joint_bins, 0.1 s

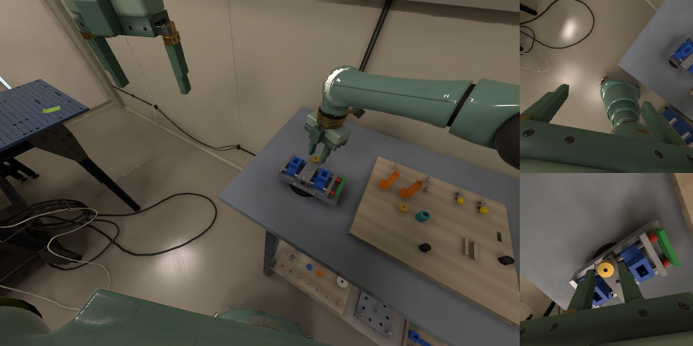R joints 103 14 -106 68 126 -91 124, 582 -80 102, -1 1 -100, -70 -71 0, 34. L joints 145 50 -112 104 162 -120 92, 444 259 358, 0 0 -100, 0 -100 0, 110. Torso joints 284. Base. Camera 162 15 513, 61 12 -78, 19 -98 0

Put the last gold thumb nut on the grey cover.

131 136 132 138 129 122 110 79 128 128 128 128 128 128 128 255 128 128 128 128
